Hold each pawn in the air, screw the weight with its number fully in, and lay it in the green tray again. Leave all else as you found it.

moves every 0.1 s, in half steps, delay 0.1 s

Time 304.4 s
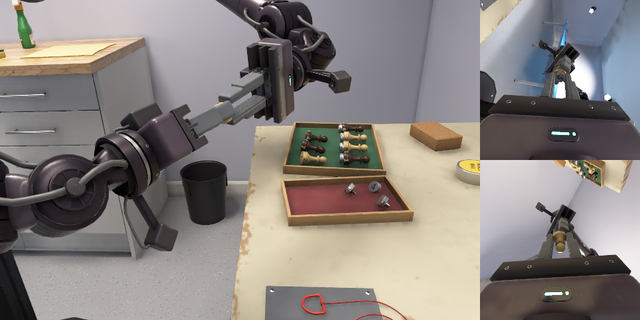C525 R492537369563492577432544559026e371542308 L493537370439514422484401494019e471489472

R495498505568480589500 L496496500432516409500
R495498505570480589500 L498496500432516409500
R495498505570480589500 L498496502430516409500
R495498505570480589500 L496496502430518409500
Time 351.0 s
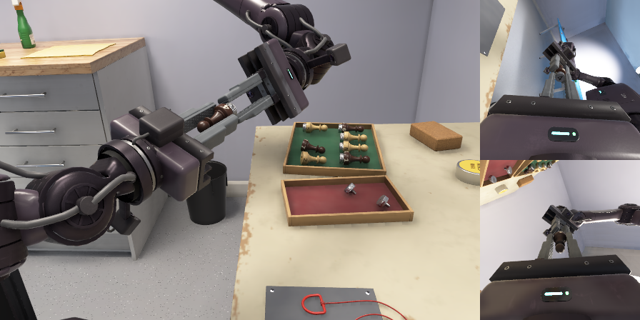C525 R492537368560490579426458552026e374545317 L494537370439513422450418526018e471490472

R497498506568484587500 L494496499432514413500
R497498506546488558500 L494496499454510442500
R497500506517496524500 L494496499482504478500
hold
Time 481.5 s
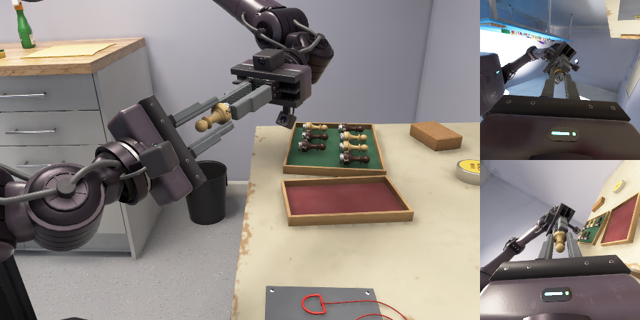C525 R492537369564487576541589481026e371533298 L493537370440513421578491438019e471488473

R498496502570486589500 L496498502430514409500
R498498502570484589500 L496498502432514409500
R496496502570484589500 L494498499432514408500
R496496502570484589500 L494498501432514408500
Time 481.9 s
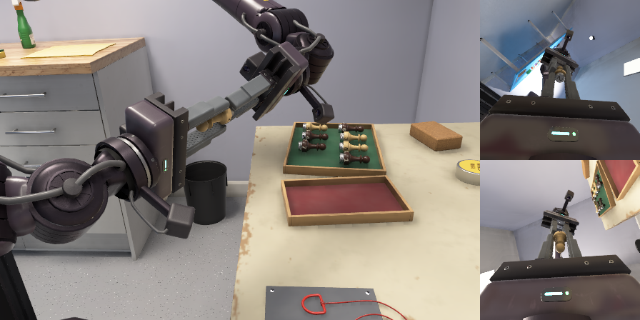C525 R492537369563490577473590534026e371539303 L493537370440513421539418457019e471488473

R496496504570484589500 L494498501430516407500
R498496504568484589500 L496498502432516408500
R498496504568484589500 L496498502432514409500
R496496504570484589500 L494498503432514409500
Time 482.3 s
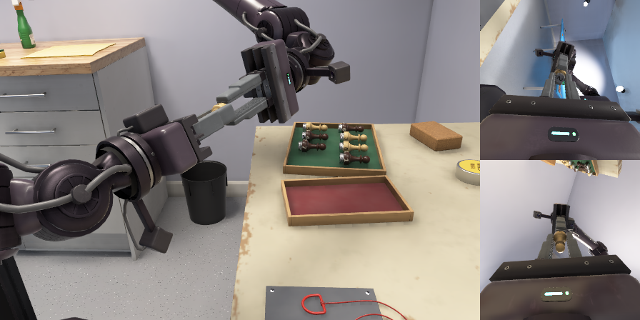C525 R492537369561491579425526561026e372543310 L493537370439513422470405508019e471488472

R496496504570484589500 L494498503430514407500
R496496502570484589500 L494498501430514409500
R498496502570484589500 L494498501432514409500
R498496502570484589500 L494498503432514408500
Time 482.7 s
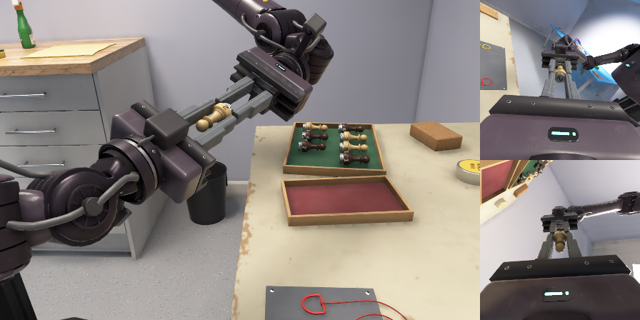C525 R492537369558490581430442543026e375544317 L493537370440512421424461552019e471488472

R496498502568486589500 L494496501432516409500
R496500502549490562500 L494496503451512436500
R498500502521496525500 L494494503479504473500
hold
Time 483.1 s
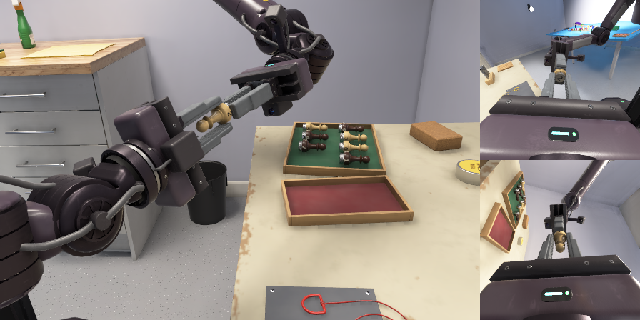C525 R492537369557486581470405505026e378545324 L493537370440513421426527561019e471488472

R498498500500500502500
hold
L494496501498500498512
hold
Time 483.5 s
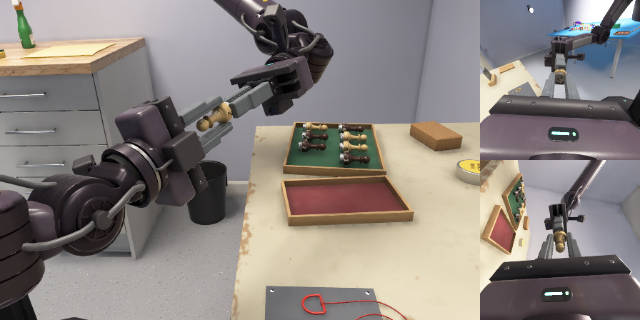C525 R492537369557487581471404504026e378545324 L493537370440513421426528561018e471487472

hold
hold
hold
R496498502
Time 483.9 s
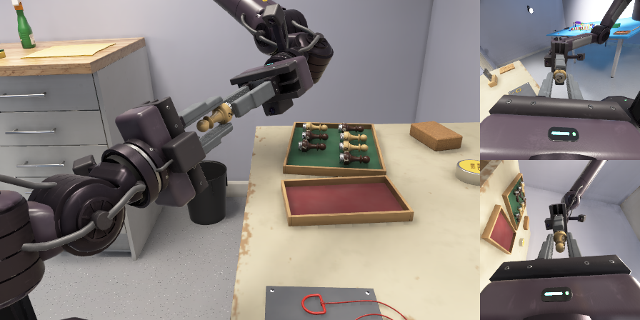C525 R492537369557487581471404504026e378545324 L493537370440513421426528561030e471487472

L496498504500500500507
R496498500491502489500 L504496517502500500500
R496498500481504474500 L514492532
R496498500463508451500 L516492532513498491500
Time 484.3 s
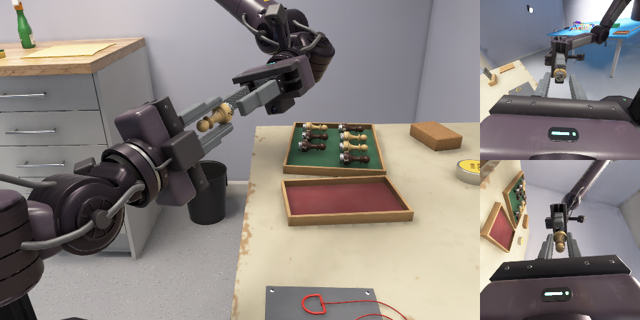C525 R492537369557487581466407509026e378545324 L494537372440513421426528561037e471487472

R498496500446512429500 L510494521530494483500
R496496500435514418500 L501496510545492479500
R494498499434514414500 L495498505553490474500
R496498500434514414500 L496500504556490472500
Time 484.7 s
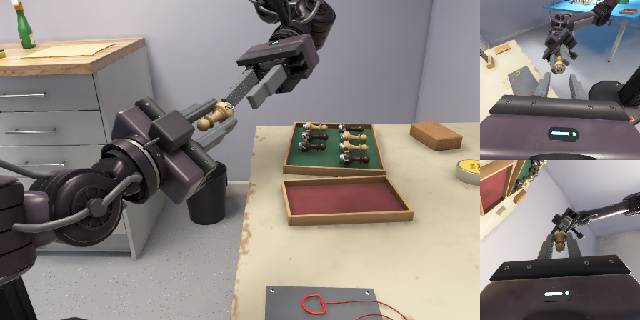C525 R492537369558490581427449546026e376545319 L497536376447540425426521564037e469471471

R496498500432514413500 L498500502556490472500
R498498500432514413500 L500500502556490472500
R498498500434514414500 L498500504556490472500
R496498502434514412500 L498500502554490472500e481426425
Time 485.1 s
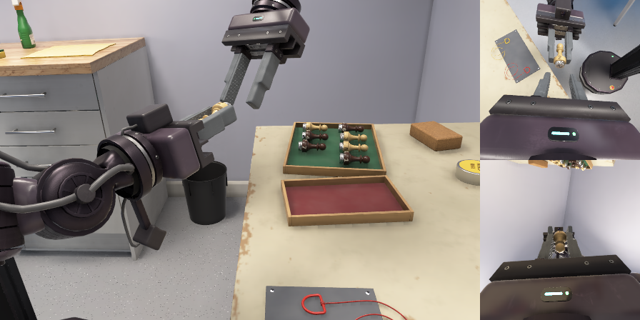C525 R492537369560492579426530560026e373543311 L497537376465578448424509565037e464447461

R496498502434514412500 L496500500551490474500e492450431
R496498500434516414500 L487500488539492480500e506478448
R496498500435516416500 L475504471523496489500e518500464
R498498502448512431500 L472504466511498495500e523512478
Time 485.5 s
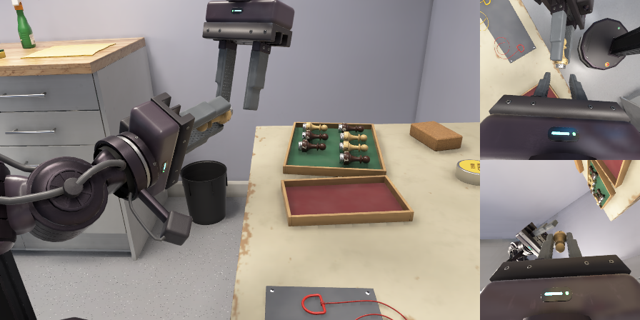C525 R492537369563490577475591532026e371540305 L495537374482595475421501561037e462435448

R498498502461508451500 L473502471502500498462e523518491
R496498502479504471500 L480500482e516516498
R496498500
hold
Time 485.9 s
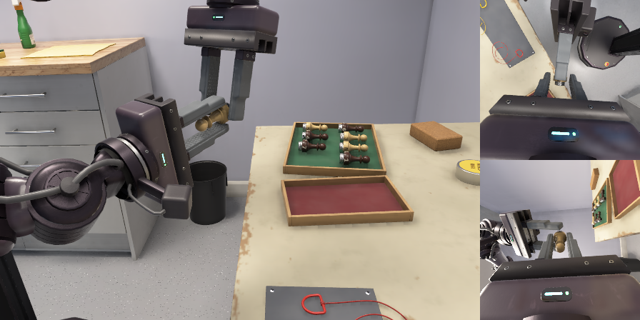C525 R492537369564488576507599510026e370538301 L491538369483596478421500561037e465438446

R496498500500500500500 L498498500
hold
hold
hold
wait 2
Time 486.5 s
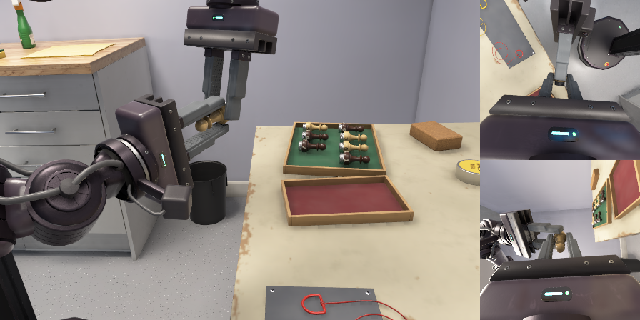C525 R492537369564488576506599510026e370538301 L491538368483596478421500561025e465438446

hold
L498498500
hold
hold
R496498500500500500512
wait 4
R498498502
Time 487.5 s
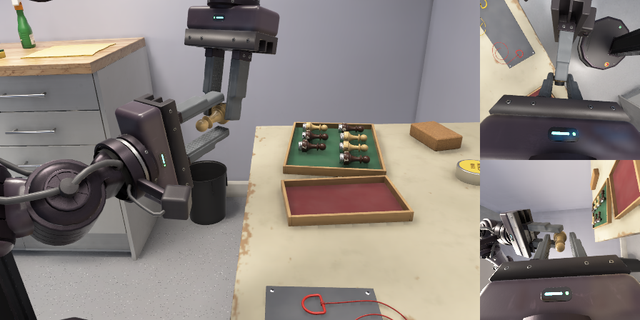C525 R492537369564489576506599510038e370538301 L491538368483596478421500561025e465438446

R491498493 L501496506
R472504466 L515494524e508516517
R454508444500498498500 L526492537500498500500e507520527
R452512442503494494500 L522496535500494500500
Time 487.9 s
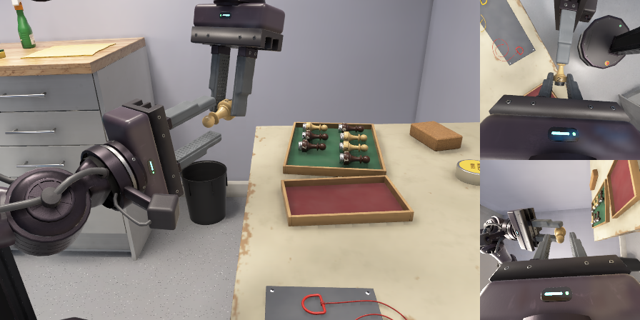C525 R488538364564489576506599510038e368538299 L494538372483596477421500561025e466439448

R463510453505492493500 L518506532500484498500
R481506476 L527524545498458498500
L537540563496434498500
R498498504 L542550573495422495500
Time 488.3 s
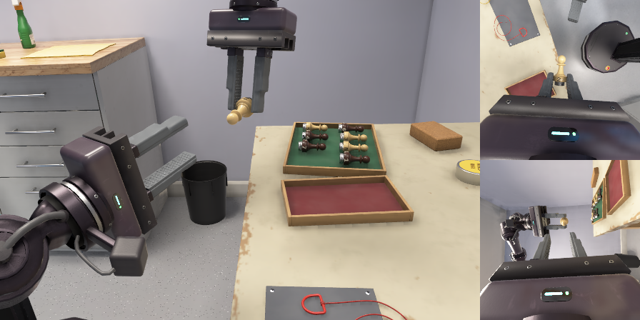C525 R482540356561485578509599512038e361538295 L500541381490596473409502541025e465444456

L540554573495416495500
L540554571495414495500e478532548
L542552571495414495500
L542552575495414495500
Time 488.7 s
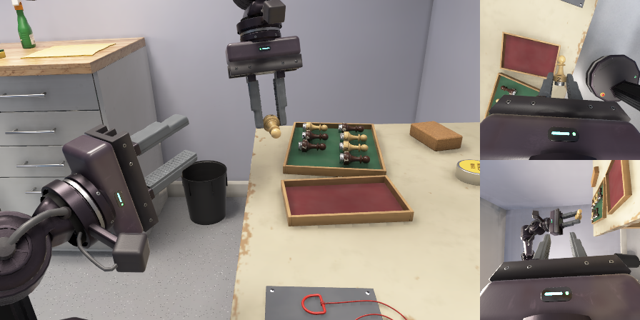C525 R482540356560485578509599512038e361537295 L510554397511594469403504478025e461455472

L544554576495414495500
L545554578497414494500
L544554576496416496500
L542552571495418495500
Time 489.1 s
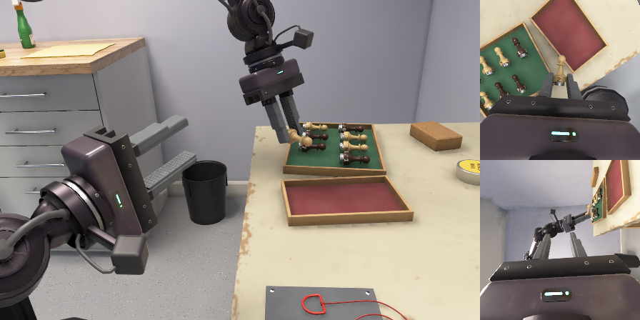C525 R482540356561485578509599512038e361537295 L520566414532593480437505423025e459458476

L537550565495428495500
L523548543498452496500
L510544521500476498500
L501536508
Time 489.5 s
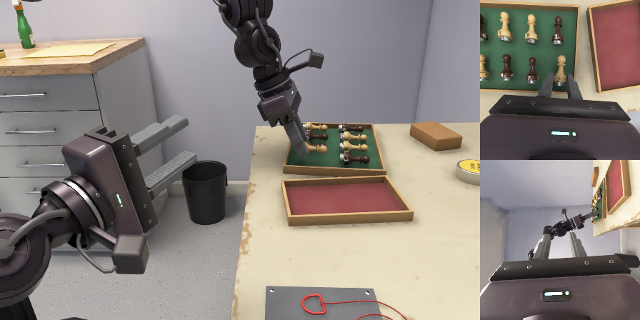C525 R482540356561485578509599512038e361537295 L527578425540592494477503403025e463465476

L498524502500498500510
hold
hold
hold
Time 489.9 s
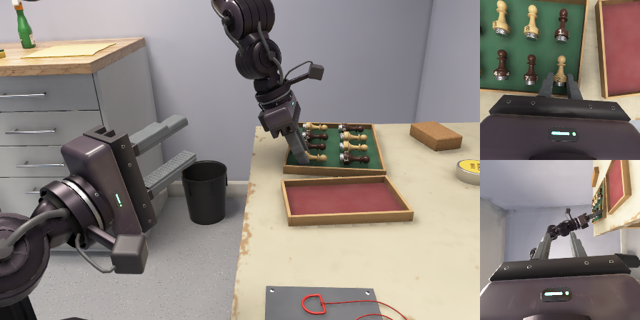C525 R482540356561485578509599512038e361537295 L528582426540591495480503402025e465469475

hold
hold
hold
hold
L498498500
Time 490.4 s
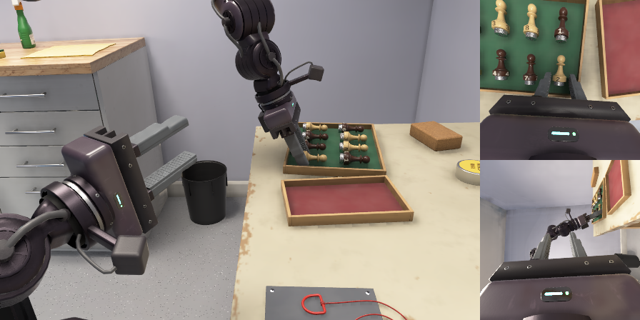C525 R482540356561485578509599512038e361537295 L528583426540592495479503402035e465470475

hold
hold
hold
R484496500500500500540 L486470502
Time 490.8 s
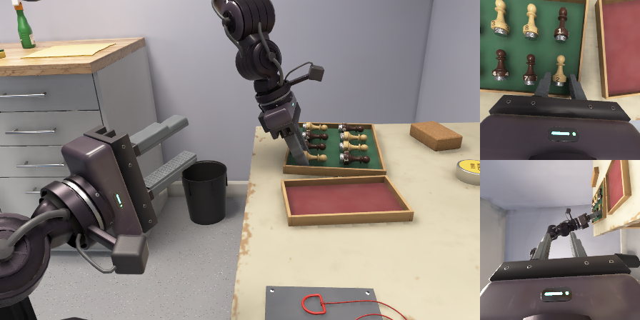C525 R482540356561485578509599512038e361537295 L528583426540592494479503402035e465470475

R468490500500500500540 L471442503
R442480497500500498540 L450424500
R422476495500500498540 L432414498500500498540
R414474496500498500531 L420408497500500500540
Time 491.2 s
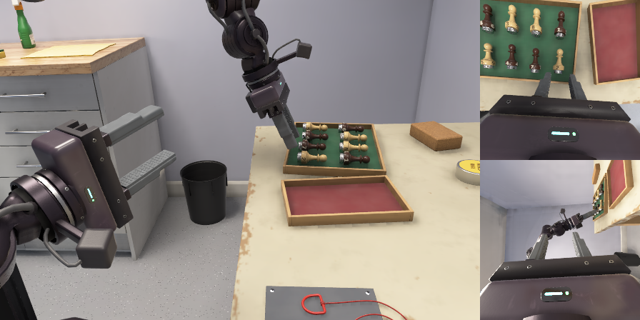C525 R473537356561485578510599512056e355538293 L520570426540591494479503402035e459460476

R420476499 L420410497500500500540
R440482499 L434426496500500500540
R462488500 L452446498500500502535e446478512
R482494500 L476472499e472498513
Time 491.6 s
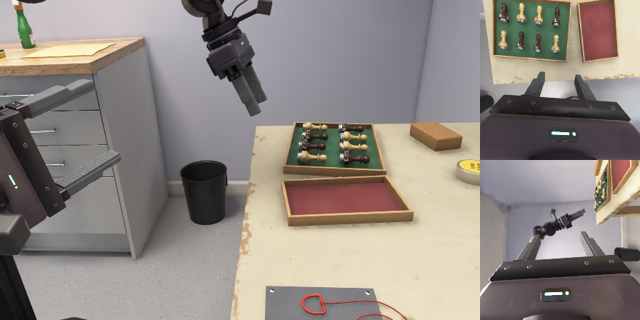C525 R458533355560485578509599512080e339538289 L504552425541591495479503402067e442444477

L492492499
L498500500
hold
hold
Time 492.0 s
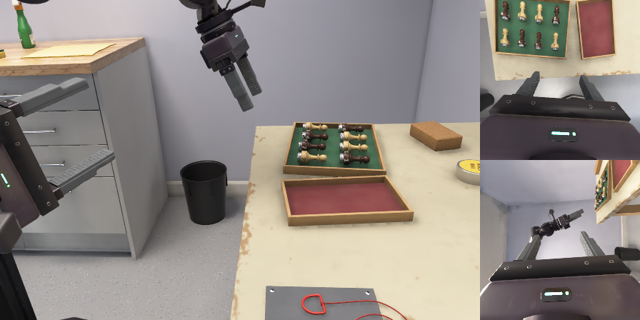C525 R457533355560485579509599512080e337538288 L503550425540592494479503402080e438444479

hold
hold
hold
R498498500
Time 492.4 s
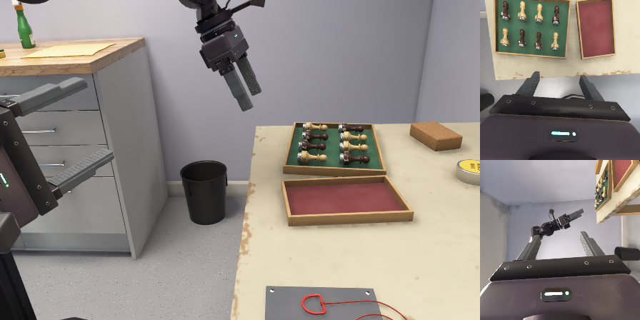C525 R457532355560485579509599512080e337538288 L503550425540592494479503402080e438444479

hold
hold
hold
hold
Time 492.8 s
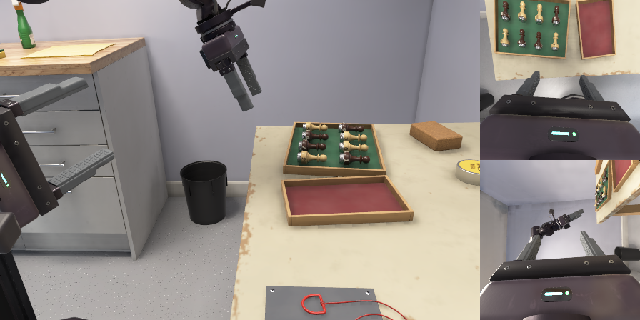C525 R457532355560485579509599512080e337538288 L503550425540592494479503402080e438444479

hold
